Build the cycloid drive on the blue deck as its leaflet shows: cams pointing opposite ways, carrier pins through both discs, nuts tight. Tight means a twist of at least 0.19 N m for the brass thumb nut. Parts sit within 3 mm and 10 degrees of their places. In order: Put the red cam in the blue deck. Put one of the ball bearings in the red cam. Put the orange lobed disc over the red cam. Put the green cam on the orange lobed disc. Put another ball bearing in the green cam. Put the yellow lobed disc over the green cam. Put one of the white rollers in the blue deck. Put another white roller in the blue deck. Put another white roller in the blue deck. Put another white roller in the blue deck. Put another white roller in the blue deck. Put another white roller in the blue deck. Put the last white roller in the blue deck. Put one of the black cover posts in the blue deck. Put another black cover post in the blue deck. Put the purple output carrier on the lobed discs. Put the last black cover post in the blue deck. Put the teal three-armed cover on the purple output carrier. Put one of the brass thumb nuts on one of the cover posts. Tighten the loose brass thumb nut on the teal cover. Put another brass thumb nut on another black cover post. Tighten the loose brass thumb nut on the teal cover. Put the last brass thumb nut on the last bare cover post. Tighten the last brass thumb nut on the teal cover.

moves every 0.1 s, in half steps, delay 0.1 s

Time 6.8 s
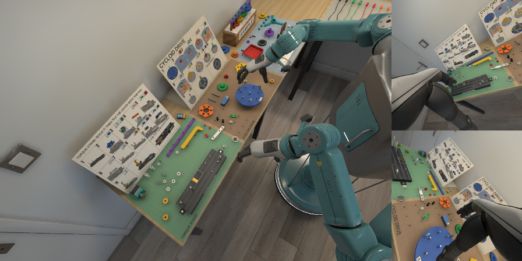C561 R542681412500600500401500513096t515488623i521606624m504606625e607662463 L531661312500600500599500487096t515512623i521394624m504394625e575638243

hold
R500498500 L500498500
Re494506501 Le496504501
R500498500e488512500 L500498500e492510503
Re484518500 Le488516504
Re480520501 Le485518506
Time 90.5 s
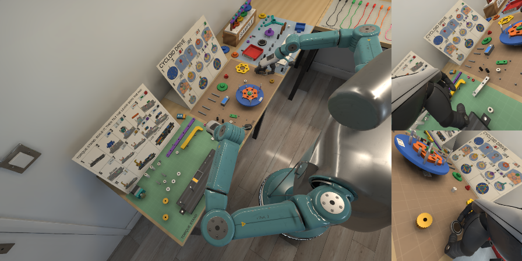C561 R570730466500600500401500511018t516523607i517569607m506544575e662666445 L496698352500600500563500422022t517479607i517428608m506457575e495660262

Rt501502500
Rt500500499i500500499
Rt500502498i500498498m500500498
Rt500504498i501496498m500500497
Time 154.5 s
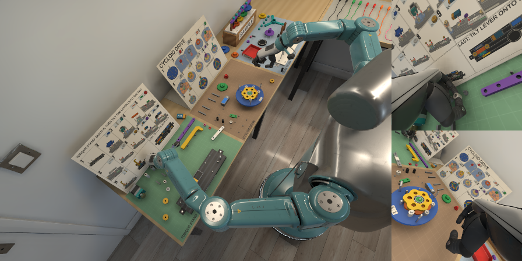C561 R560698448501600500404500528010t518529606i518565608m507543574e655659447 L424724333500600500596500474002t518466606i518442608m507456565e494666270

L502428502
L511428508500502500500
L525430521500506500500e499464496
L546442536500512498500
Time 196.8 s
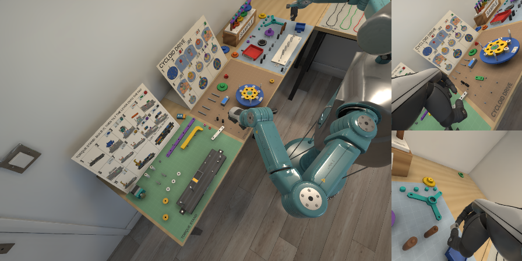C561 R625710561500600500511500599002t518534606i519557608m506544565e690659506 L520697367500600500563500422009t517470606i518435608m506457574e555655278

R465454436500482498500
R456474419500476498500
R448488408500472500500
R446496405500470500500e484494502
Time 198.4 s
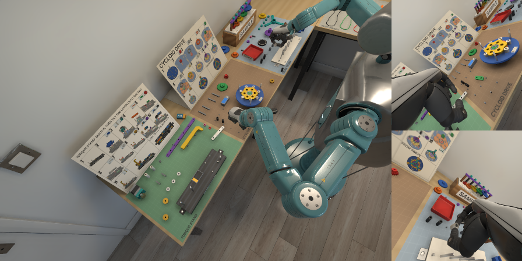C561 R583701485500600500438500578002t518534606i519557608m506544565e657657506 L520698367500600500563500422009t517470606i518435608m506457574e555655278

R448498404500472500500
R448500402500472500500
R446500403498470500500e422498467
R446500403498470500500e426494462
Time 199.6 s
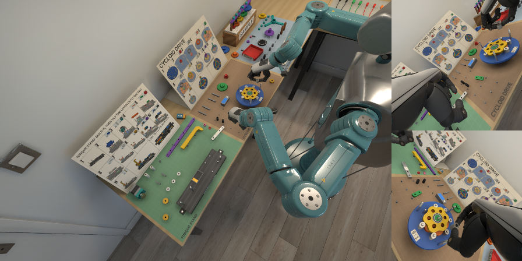C561 R549701424500600501403500526002t518534606i519557608m506544565e612657477 L520698367500600500563500422009t517470606i518435608m506457574e555655278

R462528431498480500500
R475542451500486500500
R486544476500492502500
R495534493
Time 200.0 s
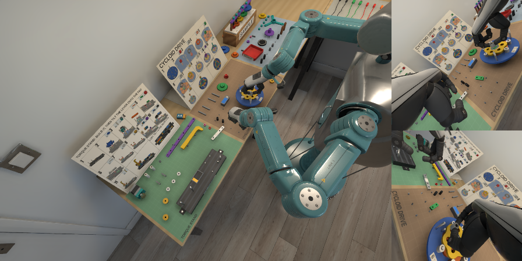C561 R541708411501600501401501513002t518534606i519557608m506544565e607661468 L520698366500600500563500422009t517470606i518435608m506457574e555655278

R500518502
hold
R500502500
hold
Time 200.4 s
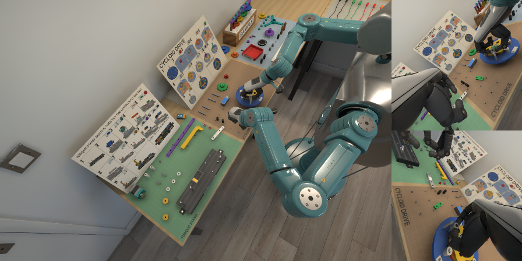C561 R541711411500600500401500512002t518534606i519557608m506544565e608662468 L520698367500600500563500422009t517470606i518435608m506457574e555655278

hold
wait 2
R500502502500498502500
R501506504499498504500
R501508504499498506500
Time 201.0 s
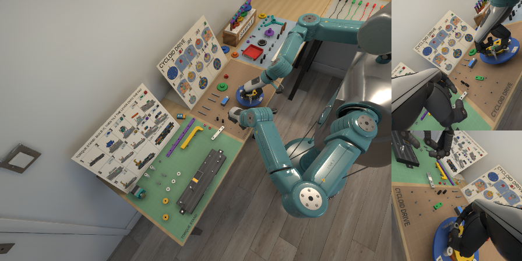C561 R541711411499600500401499511002t518534606i519557608m506544565e608663469 L520698366500600500563500422009t517470606i518435608m506457574e555655277

R501506504
R500506502
hold
R500504498
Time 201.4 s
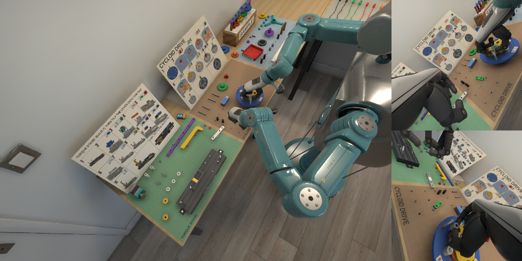C561 R541713411496600500401496511002t518534606i519557608m506544565e609664470 L520698367500600500563500422009t517470606i518435608m506457574e555655277

hold
R500504498498500500500
R500508500492500501500
R500510502490500501500
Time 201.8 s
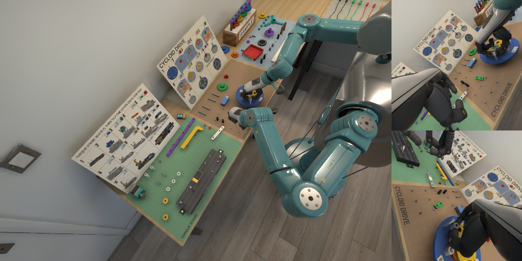C561 R541713411496600499401496511002t518534606i519557608m506544565e609665471 L520698366500600500563500422009t517470606i518435608m506457574e555655277

R500506502
R500502500498500500500
hold
hold
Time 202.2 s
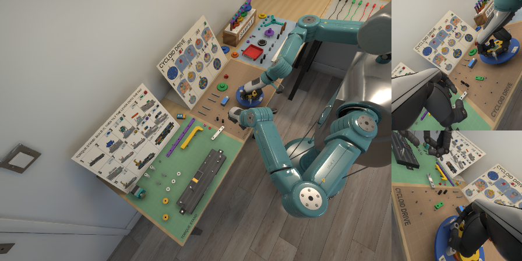C561 R541715411495600495401496511002t518534606i519557608m506544565e610666472 L520698366500600500563500422009t517470606i518435608m506457574e555655277

Rt500501499i500497498
Rt500501500i500499500
Rt500499500i500501500
Rt500498500i500501500
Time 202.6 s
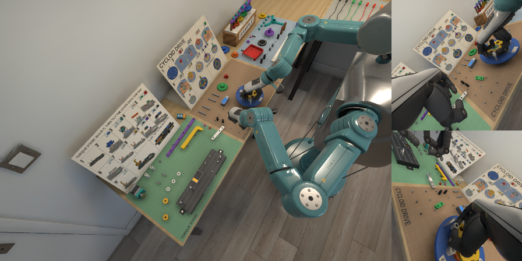C561 R541715411496600495401496511003t518533607i518558608m506544565e610666472 L520698367500600500563500422009t517470606i518435608m506457574e555655277

Rt500497500i500502499
Rt500497501i500502500
Rt500495501i500506500m500500502
Ri499505500m500499505
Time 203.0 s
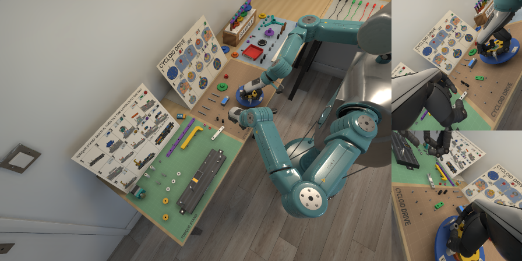C561 R541715411496600495401496511007t518530607i518560608m506544565e610666472 L520698367500600500563500422009t517470606i518435608m506457574e555655277

Rm500500506
Rt499498499m500500506
Rm500500505
Rm500500502
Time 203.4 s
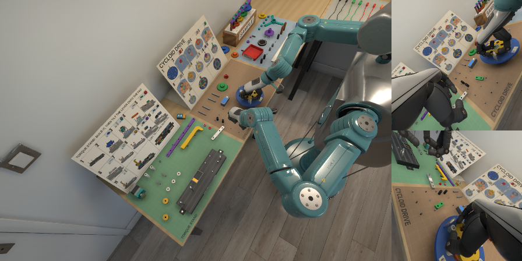C561 R541715411496600495401496511012t517527606i517565608m506544572e610666472 L520698367500600500563500422009t517470606i518435608m506457574e555655277

Rt500501500m500500502
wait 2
Rt500501500
Lt500501502i500498503m500499501
Lt501509510i499490512m499498513
Lt500523517i501476517m498483536
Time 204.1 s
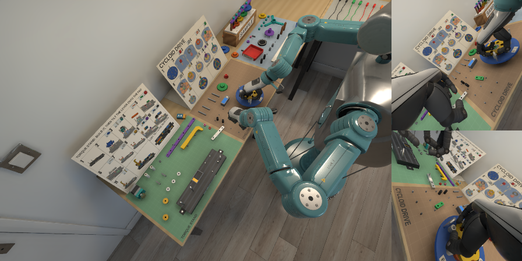C561 R541715411496600495401496511011t517528606i517565608m506544574e610666472 L520698367500600500563500422013t518472609i517432613m506457578e555655277

Rt500501500 Lt499534515i504466513m498460547
Lt499528508m499446535
Lt499520500i506485499m502453515
Lt498510498i504494498
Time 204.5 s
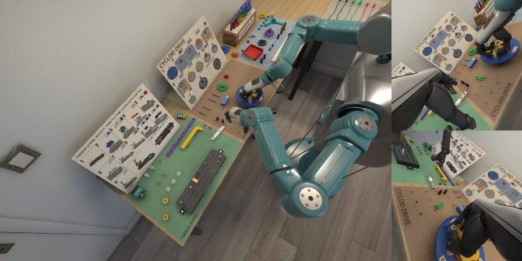C561 R541715411496600495401496511010t517529606i517565608m506544574e610666472 L520698367500600500563500422091t517507624i521397625m504405626e555655277

Lm502488500
hold
hold
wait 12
R500488500 Lt500493502i500505502m500502500
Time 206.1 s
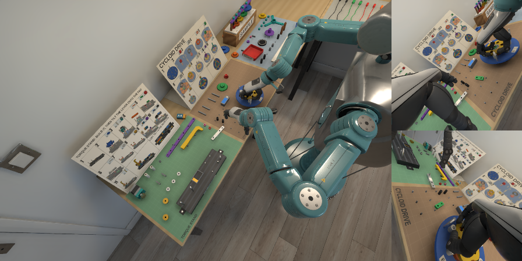C561 R541715411496600495401496511010t517529606i517565608m506544574e610666472 L520698367500600500563500422096t515512623i524394624m506394626e555655277

R500476502 Lt500488502i500512502m500507500
R505458507 Lt500484501i500516501m500512499
R510446517500502500500e509464519 Lt500488500m500511500
R526452539500504498500 Lt500490500i500509500m500511500
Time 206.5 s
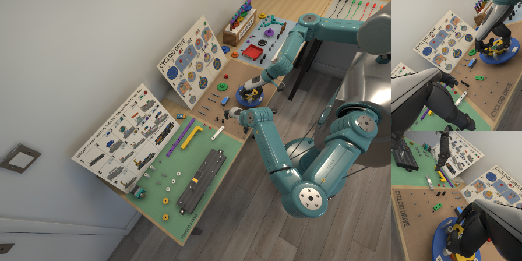C561 R542708412495600495401496511010t517529606i517565608m506544574e610662473 L520698367500600500563500422078t515499625i524408626m506403625e555655277

R539466561502506498500 L498500500500502500500t500489500i500511500m500512500
R550478578502506498500 L491500509500504500500t500487500i500512500m500512500
R555486585502508498500 L481500521500506500500t500489500i500510500m500512500
R557492587501508496500e566490565 L461502538500512500500t500490500i500511500m500512500
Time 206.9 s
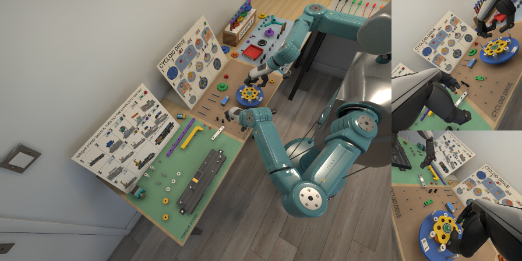C561 R550701425496600496401497515010t517529606i517565608m506544574e620659486 L519698368500600500562500421051t515485625i524421626m506417625e553654279

R557494587501508496500e569488561 L443502555500518500500t500491500i500512500m500512500e455478555
R557494587503508495500e575490556 L431504567500522500500t500491500i500506500m500512500e445474570
R557492587503508495500e578494551 L425504571500522500500t500497500i500505500m500505500
R557492587504508497500e583494547 L429514569500522500500t500496500m500505500
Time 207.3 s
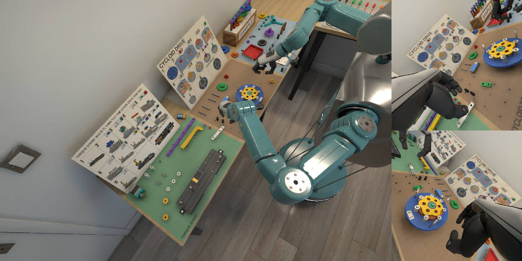C561 R563700444498600497402499521010t517529606i517565608m506544574e636657498 L507698380501600500550499414028t515475625i524432626m506432626e543650293

R555494585502508498500e587496540 L438528561500520502500t500497499i500504499m500502499
R552492577502508498500e581494533 L457546540500512502500t500498500i500501500m500502500
R546494566502506498500 L479560519500506502500t500499500
R533496548502504498500 L493554505
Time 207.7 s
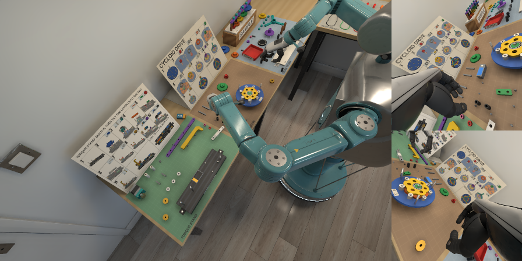C561 R574698461499600499404499527010t517529606i517565608m506544574e654657506 L496705390501600499540499408022t515472624i524435625m506434625e537652305

R519496532 L498536502
R510498515502502498500 L500518500
hold
L500502498
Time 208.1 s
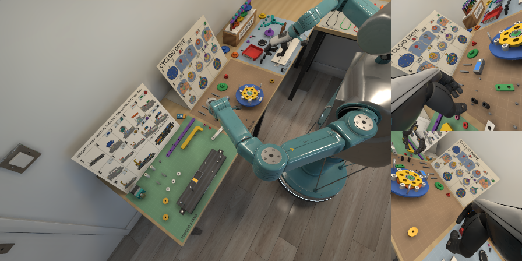C561 R578698467500600500404500529010t517529606i517565608m506544574e658657507 L495712391500600499539499408022t515472625i524435626m506435626e536654305

hold
hold
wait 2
L505508503
L509516507502500500500
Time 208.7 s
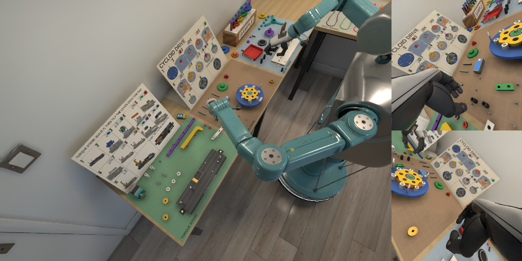C561 R578698466500600500404500529010t517529606i517565608m506544574e658656507 L496713391500600499540499408022t515472625i524435626m506435626e536654305

L514528510
L516536510
L511536508
L507530503500498500500
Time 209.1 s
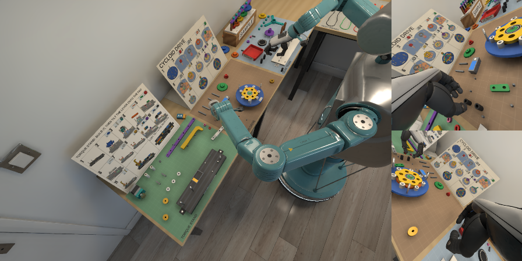C561 R578698466500600500404500529010t517529606i517565608m506544574e658656507 L498719393500600500539500408022t515472625i524435626m506435626e536657306

L502524500e499502504
L500518500
L498508500
hold
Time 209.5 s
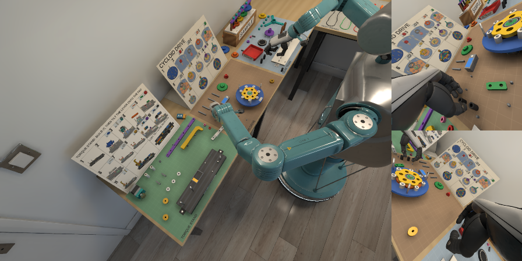C561 R578698466500600500404500529010t517529606i517565608m506544574e658656506 L499723393500600500540500408022t515472625i524435626m506435626e536657307

L500500500
Lt500494500i500506500m500505500
hold
Lt500494500i500507500m500506500
Lt500495500i500507500m500506500
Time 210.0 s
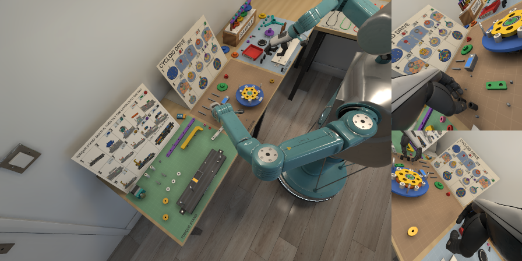C561 R578698466500600500404500529010t517529606i517565608m506544574e658656506 L499723393500600500540500408013t515467625i524440626m506439626e536657307

Lt500495500i500507500m500506500
Lt500495500i500507500m500506500
Lt500498499i499503499m500501499
Lt501493497i499503498m500502498
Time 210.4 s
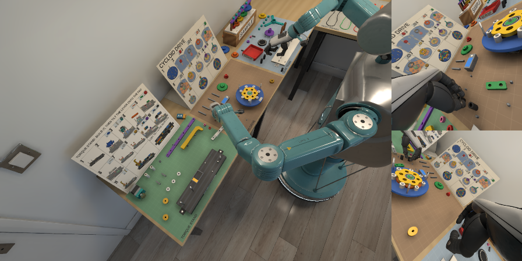C561 R578698466500600500404500529010t517529606i517565608m506544574e658656506 L499723393500600500540500408004t515464625i525446627m506444626e536657307

Lt501492497i498504498m500503498
Lt501491498i500501499m500505499
Lt501493499
hold
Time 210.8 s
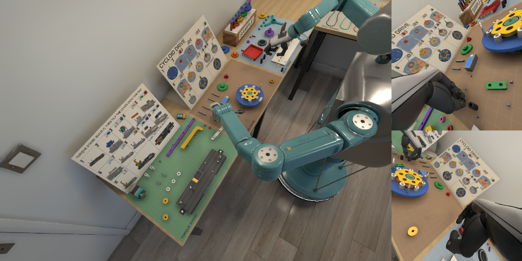C561 R578698466500600500404500529010t517529606i517565608m506544574e658656506 L499723393500600500540500408002t514464625i523449626m507444626e536657307

hold
Lt502492498
hold
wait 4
L500490500
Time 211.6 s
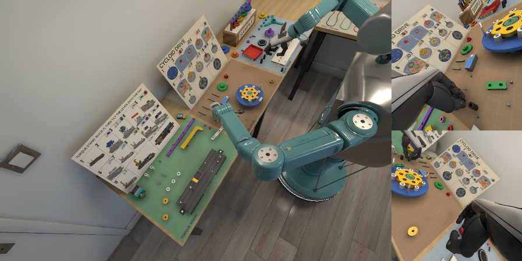C561 R578698466500600500404500529010t517529606i517565608m506544574e658656506 L499723393500600500540500408002t514465625i524450626m507445626e536657307

L500476500
L500454500
L500440500
L502432500
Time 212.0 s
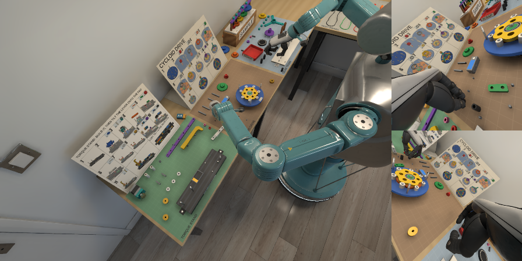C561 R578698466500600500404500529010t517529606i517565608m506544574e658656506 L499716393500600500540500409002t514465625i524450626m507445626e536655306

L505430503
L516430510e502468502
L531434520500502500500t503492498i500498500m499504498
L553450533
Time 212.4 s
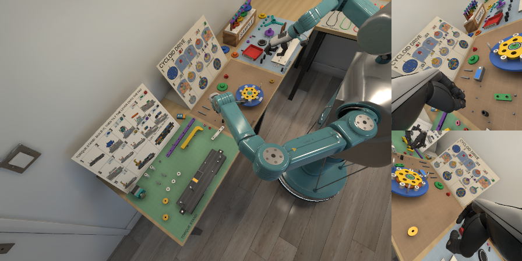C561 R578698466500600500404500529010t517529606i517565608m506544574e658656506 L501702394500600500540500408002t514465625i524450626m507445626e537649305

L571468544500502500500
L582484551500502500500
L587494554500502498500t502490497m500504498
R500500500 L589500556500504498500e490482544
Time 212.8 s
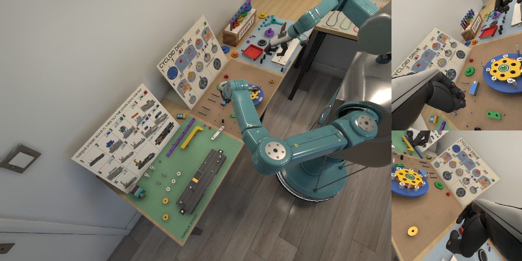C561 R578698466500600500404500529010t517529606i517565608m506544574e658656506 L516696404500600500539500408002t515464625i523449626m506445626e536646310

L589500556e491478548
L589500556e492478554
L589502554500502500500i500500499
L589500556502504500500
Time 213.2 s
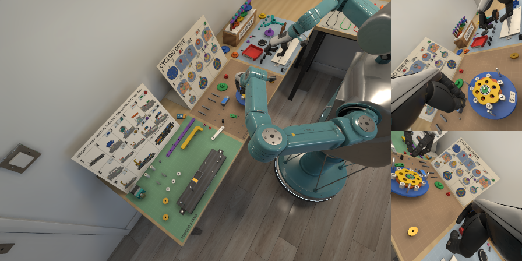C561 R578698467500600500404500529010t517529606i517565608m506544574e658656506 L535696415500600500537500407002t515464625i524449626m506445626e534641322

L589502554
L580504549500502498500
L568506541500502500500e503490564
L544512526e505494546
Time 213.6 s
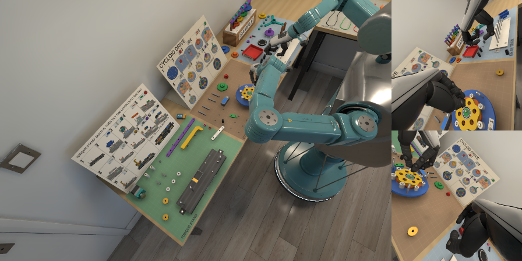C561 R578698467500600500404500529010t517529606i517565608m506544574e658656506 L552696426500600500535500407002t515464625i524449626m506445626e534639337

L520518513t501493498
L505514503
hold
hold
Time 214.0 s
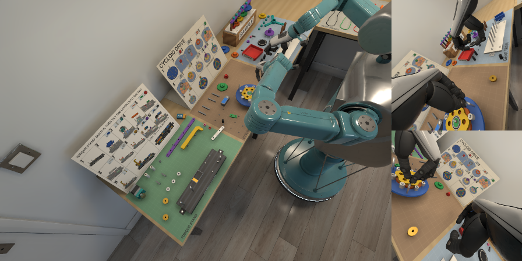C561 R578698466500600500404500529010t517529606i517565608m506544574e658656506 L557699429500600500535500406002t515464625i524449626m506445626e534640339

hold
hold
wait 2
L502500500500502498500
L504500497501504496500
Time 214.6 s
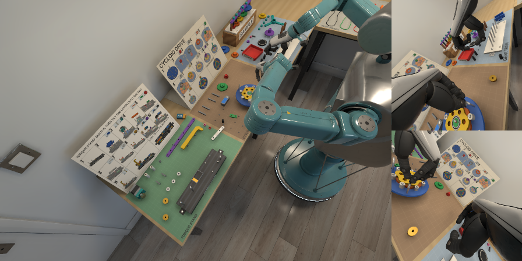C561 R578698466500600500404500529010t517529606i517565608m506544574e658656506 L557699428500600500535500406002t515464625i524449626m506445626e534640339

L504500497
L502502498
hold
L500504500
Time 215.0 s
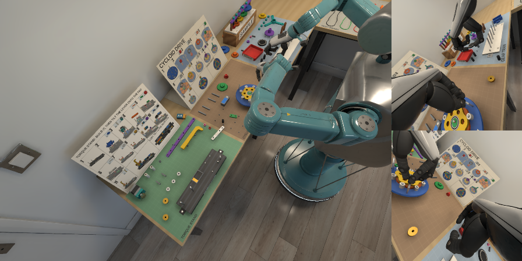C561 R578698466500600500404500529010t517529606i517565608m506544574e658656506 L557699428502600501533500406002t515464625i524449626m506445626e534641338

L500504500
L500504500
L500504500
L500504500
